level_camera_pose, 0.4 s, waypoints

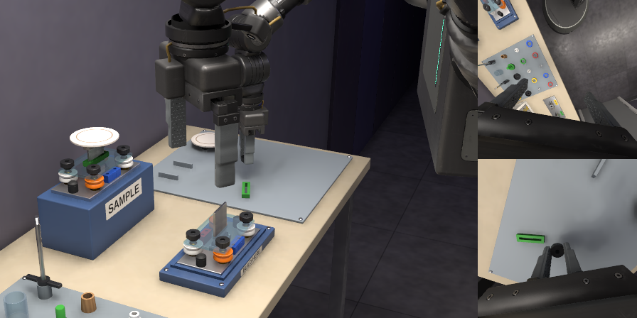R 26 667 1520, 0 100 0, -28 0 96, 25. L -40 328 748, 0 100 0, 49 0 -87, 110. Camera 728, 1 41 91, 100 -1 0
R507667630500600500472500596025 L490582437500600500549500413110

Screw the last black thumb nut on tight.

R503665615500600499426500568015
